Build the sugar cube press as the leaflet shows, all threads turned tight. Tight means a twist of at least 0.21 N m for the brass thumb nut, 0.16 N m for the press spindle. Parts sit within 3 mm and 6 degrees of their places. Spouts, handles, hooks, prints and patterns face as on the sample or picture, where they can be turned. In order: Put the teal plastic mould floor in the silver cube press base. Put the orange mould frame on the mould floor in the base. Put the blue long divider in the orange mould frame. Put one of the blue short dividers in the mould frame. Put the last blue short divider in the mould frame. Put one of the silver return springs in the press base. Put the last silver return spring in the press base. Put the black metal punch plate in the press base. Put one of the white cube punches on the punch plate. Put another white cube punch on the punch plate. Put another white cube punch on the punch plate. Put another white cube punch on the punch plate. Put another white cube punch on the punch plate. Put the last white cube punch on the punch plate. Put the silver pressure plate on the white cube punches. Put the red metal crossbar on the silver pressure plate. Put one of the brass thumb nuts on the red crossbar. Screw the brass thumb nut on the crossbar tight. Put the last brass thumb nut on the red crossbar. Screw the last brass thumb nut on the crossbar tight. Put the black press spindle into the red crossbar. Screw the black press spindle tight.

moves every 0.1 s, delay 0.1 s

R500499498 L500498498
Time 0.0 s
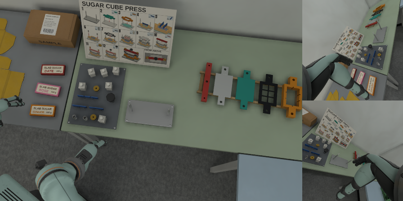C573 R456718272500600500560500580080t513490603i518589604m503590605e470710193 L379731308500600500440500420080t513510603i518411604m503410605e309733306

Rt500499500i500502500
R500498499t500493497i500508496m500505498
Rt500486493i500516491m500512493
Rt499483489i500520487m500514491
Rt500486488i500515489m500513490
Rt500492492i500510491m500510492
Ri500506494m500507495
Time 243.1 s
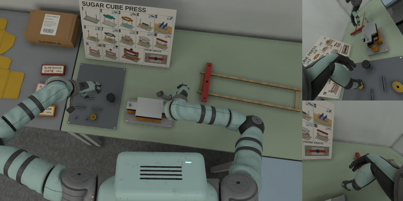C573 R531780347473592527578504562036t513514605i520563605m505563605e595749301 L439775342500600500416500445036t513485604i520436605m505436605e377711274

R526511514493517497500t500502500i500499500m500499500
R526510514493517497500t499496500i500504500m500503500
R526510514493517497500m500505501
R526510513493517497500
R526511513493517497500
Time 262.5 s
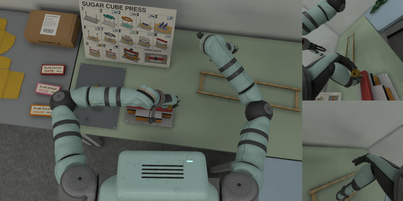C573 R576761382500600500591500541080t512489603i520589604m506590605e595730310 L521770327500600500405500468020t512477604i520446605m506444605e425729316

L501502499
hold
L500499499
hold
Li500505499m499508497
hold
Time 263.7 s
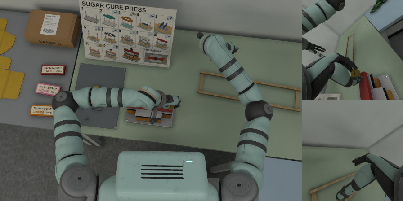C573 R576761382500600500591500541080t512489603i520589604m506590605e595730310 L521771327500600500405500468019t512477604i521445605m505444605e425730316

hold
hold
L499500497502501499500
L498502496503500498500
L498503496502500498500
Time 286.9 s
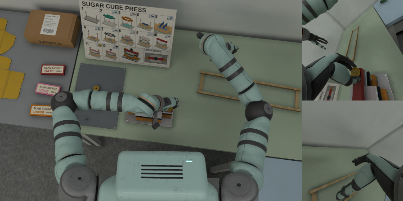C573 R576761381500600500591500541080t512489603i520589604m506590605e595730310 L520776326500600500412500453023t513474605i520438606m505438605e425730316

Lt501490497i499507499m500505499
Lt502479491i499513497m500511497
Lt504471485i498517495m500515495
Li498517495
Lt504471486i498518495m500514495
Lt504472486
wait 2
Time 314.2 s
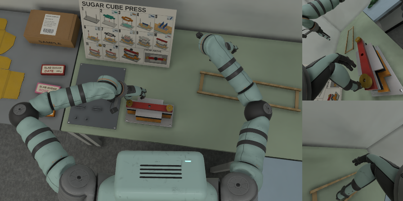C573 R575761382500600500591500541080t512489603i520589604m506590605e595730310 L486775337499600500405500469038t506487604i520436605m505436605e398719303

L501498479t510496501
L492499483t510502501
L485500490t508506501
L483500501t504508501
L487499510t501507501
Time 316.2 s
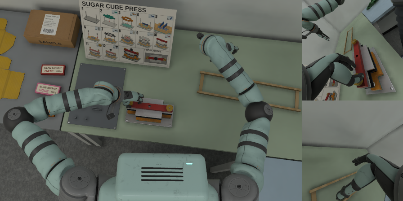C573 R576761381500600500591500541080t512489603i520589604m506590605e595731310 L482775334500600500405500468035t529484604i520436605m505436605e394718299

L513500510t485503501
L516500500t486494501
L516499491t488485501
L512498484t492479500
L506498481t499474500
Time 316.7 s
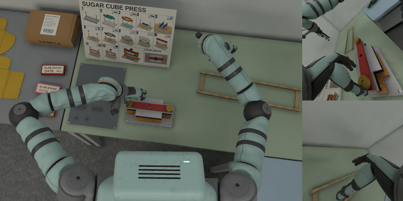C573 R575761382500600500591500541080t512489603i520589604m506590605e595730310 L486776335499600500405499469056t506505603i520436605m505436605e397719302

L500498483t507471499
L494498488t513470499
L491498499t515470498
L492498509t511474496
L497498515t506479496
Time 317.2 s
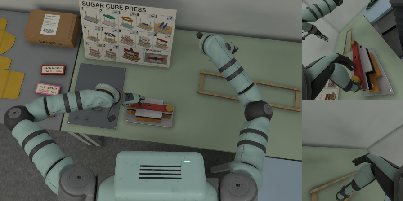C573 R576761381500600500591500541080t512489603i520589604m506590605e595730310 L482776331499600501405500469037t513486604i520436605m505436605e393718298

L503498518
L511498516
L518498510t496479496
L521499498t498477496e512501511
L518498487
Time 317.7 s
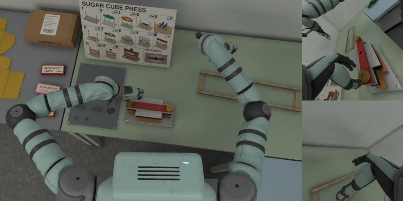C573 R575761382500600500591500541080t512489603i520589604m506590605e595731310 L484776338500600500405500469025t514474602i520436605m505436605e398718303

L508497481t499506502
L498498481t499515503
L491499486t499516503
L486499493t499511502
L485499503t499508501
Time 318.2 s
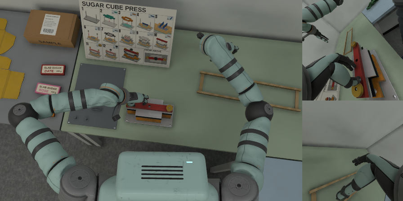C573 R576761381500600500591500541080t512489603i520589604m506590605e595730310 L486776330500600501405500468029t515478603i520436605m505436605e395717300

L486499509t497509501
L488499507t494508500
L490499502t492504500
L494499499t495501500
Lt500498500
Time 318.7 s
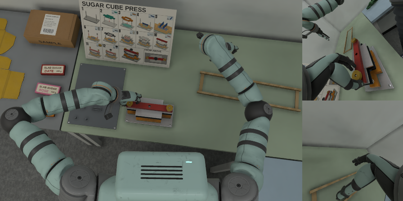C573 R576761382500600500591500541080t512489603i520589604m506590605e595731310 L479776332500600500405500468040t511488604i520436605m505436605e392716297

hold
Lt502497500
hold
hold
L505498500
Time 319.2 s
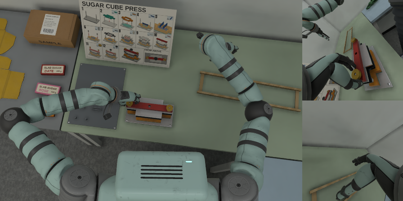C573 R576761382500600500591500541080t512489603i520589604m506590605e595730310 L479776332500600500405500469037t513486605i520436605m505436605e391716297

L509498502
L508498508
L506498513
L510499512
L515499506t498493499
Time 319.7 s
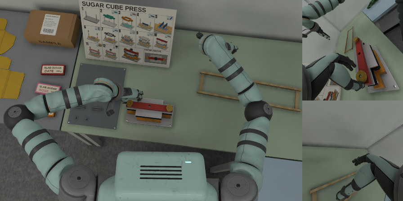C573 R575761381500600500591500541080t512489603i520589604m506590605e595730310 L483776337499600500405500468043t512492605i520436605m505436605e396717301

L516498497t500490499
L515498488t503489500
L510498481t507491500
L502498479t511494501
L492499483t511501501
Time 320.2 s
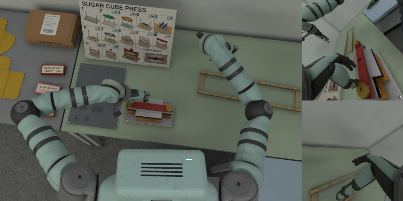C573 R576761382500600500591500541080t512489603i520589604m506590605e595730310 L488775332499600501405500469029t510477603i520436605m505436605e397718303

L485500491t507504501
L485499502t500506500
L489499511t497506500
L495499518t495506500
L500498521
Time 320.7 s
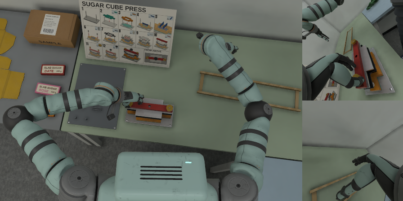C573 R576761381500600500591500541080t512489603i520589604m506590605e595731310 L482776333500600500405500468041t521490604i520436605m505436605e394717299

L507499517t491497500
L514499508t492492500
L517498495t495491500
L515498485t498493500
L509498478
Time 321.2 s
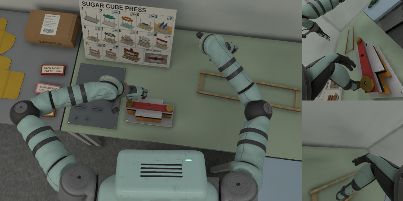C573 R576761382500600500591500541080t512489603i520589604m506590605e595730310 L488776336499600501405500469035t505484604i520436605m505436605e398718303

L501499476t506498500
L492499482t507503501
L486499491t507506501
L484499503t505506501
L486500513t502506500
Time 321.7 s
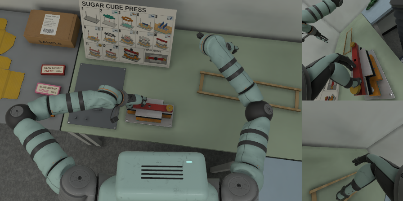C573 R576761381500600500591500541080t512489603i520589604m506590605e595730310 L484776330500600501405500468034t515483604i520436605m505436605e394717299

L493499519t499505500
L499499522t494503500
L508499517t494498500
L515499508t493493500
L517498495t496491500
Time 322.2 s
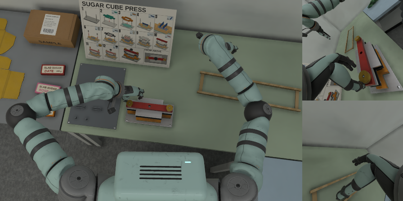C573 R575761382500600500591500541080t512489603i520589604m506590605e595731310 L484776338500600500405500468044t512492605i520436605m505436605e397717302

L515497485t498491500
L510498478t502492500
L503498475t508495500
L494499480
L487499489t510506501
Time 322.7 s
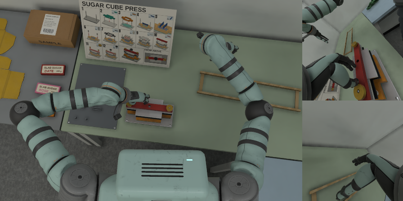C573 R576761381500600500591500541080t512489603i520589604m506590605e595730310 L487776330499600501405500469030t511479604i520436605m505436605e396718302

L484499503t505506501
L486499513t501505501
L493500519t497506501
L499500522t492507501
L505500519t486506501
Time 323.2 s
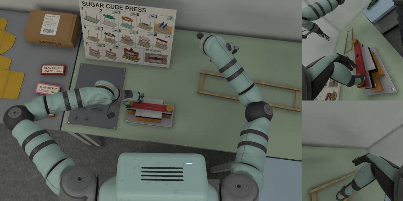C573 R576761381500600500591500541080t512489603i520589604m506590605e595731310 L483775334500600500405500468037t532486603i520436605m505436605e395717300

L509500514t477503501
L512501504t473497501
L513503494t471491500
L509503494t472485500
Lt476479499
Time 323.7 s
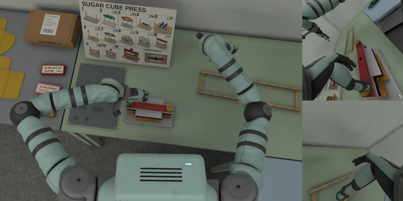C573 R575761381500600500591500541080t512489603i520589604m506590605e594731310 L488775334499600499406498467053t522502604i520436605m505436605e399717304

Lt479476498
Lt479473497
Lt479470496
L502503499t479467495
L502503491t479465493
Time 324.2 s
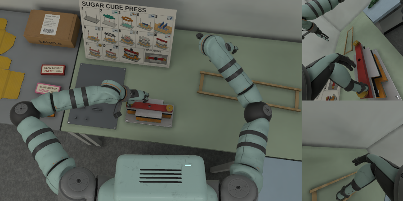C573 R575760381500600500591500541080t512489603i520589604m506590605e595731310 L488775332498600499406498467050t516499604i520436605m505436605e398717304

L498503489t483464492
L492502493t488466491
L488501502t491477492
L486499510t495493497
L488498508500499499500t500507504
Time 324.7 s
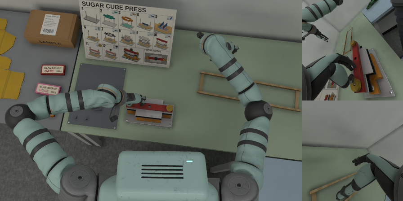C573 R576761382500600500591500541080t512489603i520589604m506590605e595731310 L483776332499600500405500468011t501460595i520436605m505436605e394716300

L493498502500496500500t502515507
L494499498500493500500t505521508
L493501496500491500500t507524507
L492502495500491500500t510525506
L493503495500492500500t511520505i500501500
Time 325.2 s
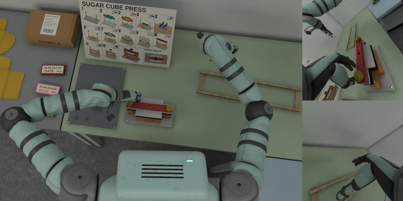C573 R576761381500600500591500541080t512489603i520589604m506590605e595730310 L479775332499600501410500456029t503478602i520436605m505436605e391715296

L496502497500495500500t510503503i500505500m500505500
L500499499500498500500t505498500
Li500505500m500505500
Li500505500m500505500
Li499505500m500505500
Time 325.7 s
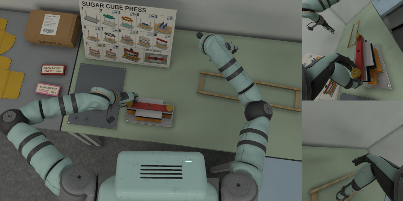C573 R576761382500600500591500541080t512489603i520589604m506590605e595730310 L478776332500600500412500452029t512484604i521442605m505442605e390716296

L500498498i499500500m500505500
Lt500495500i499503499m500502499
Lt501485497i499508498m500506497
Lt502475492i499513496m500511494
Lt503473490i498516495m500514494
Lt503476491
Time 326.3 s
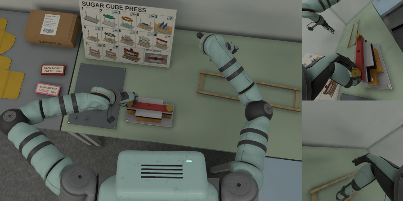C573 R576761382500600500591500541080t512489603i520589604m506590605e595730310 L478776332500600500412500452019t513476603i520444605m505445605e390716296

Lt503475490i497518494m499516494
hold
hold
Lt504474489
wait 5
L499499498500505500500
L499499499500513500500
L500498499500518500500
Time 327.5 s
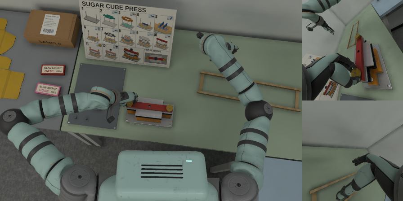C573 R576761382500600500591500541080t512489603i520589604m506590605e595730310 L478776332500600501409500458018t513476603i519444605m504446605e391715296

L500498498500519500500
L500499498500519500500
L500499499500519500500
L500498499500519500500
L500498499500519501500
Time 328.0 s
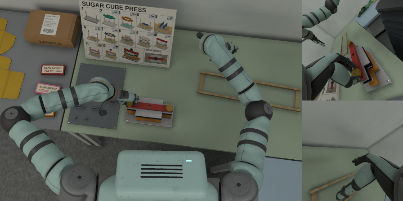C573 R576761382500600500591500541080t512489603i520589604m506590605e595730310 L478776332500600501400500492018t514476604i519444605m504446605e393716298

L500499499500519501500
L500499499500519500500
L500498499500519500500
L500498499500519500500t501474489m500513494
L500499499500519500500e512501510
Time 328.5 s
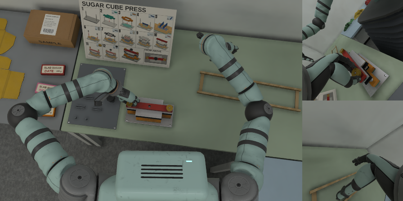C573 R576761382500600500591500541080t512489603i520589604m506590605e595730310 L479776332500600500404500528018t514476604i519444605m504447605e398719303

L500499499500519501500
L500498499500518501500
L500498499500518500500
L500499499500519500500
L501498499501519500500
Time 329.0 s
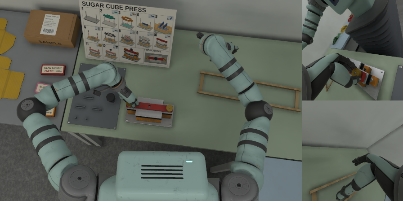C573 R576761382500600500591500541080t512489603i520589604m506590605e595730310 L479776332500600500420500560018t514476604i519444605m504447605e404720308

L501498499501513500500
L500499499500506501500
Lt500474489
hold
hold
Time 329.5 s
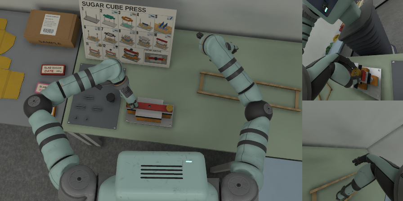C573 R576761381500600500591500541080t512489603i520589604m506590605e595730310 L479776332500600500431499573018t514476604i519444605m504447605e407720310

Lt500475490i499517494m500512494
Lt500488497i500508498m500506498
Lt501500500i499500500m500501500
Lt501501500i499499500m500499500
Lt500501500i499498500m500499500
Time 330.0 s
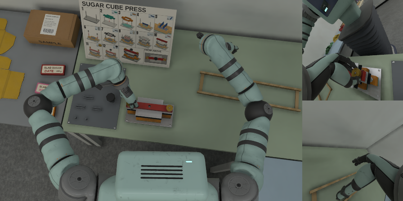C573 R576761381500600500591500541080t512489603i520589604m506590605e595730310 L479776332499600500431499573021t513478604i520443606m504445606e407720310

Lt500501500i499498500m500498500
Lt500503500i499497500m500497500
Lt500507500i500493500m500491499
L500498499
Li501497500m501495500
Lt499502500
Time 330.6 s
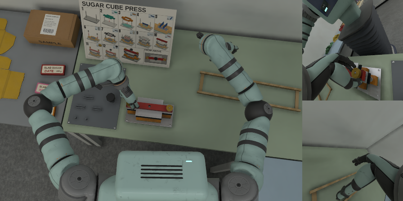C573 R576761382500600500591500541080t512489603i520589604m506590605e595730310 L479776332499600500431499573036t513484604i519435606m504436605e407720310

hold
hold
L500499499500497500500
L500499499500493500500
L500498498500489499500
L500498498500486499500
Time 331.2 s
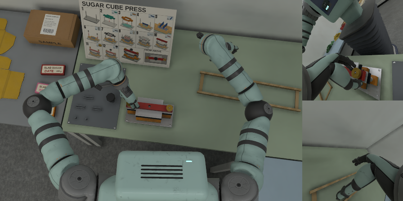C573 R576761382500600500591500541080t512489603i520589604m506590605e595730310 L479776332499600500426499567037t513486604i520436606m505436605e405720308

L500499498500484500500
L499499499500483500500
L500499499500482500500
L500498499501482500500
L500498498501482500500
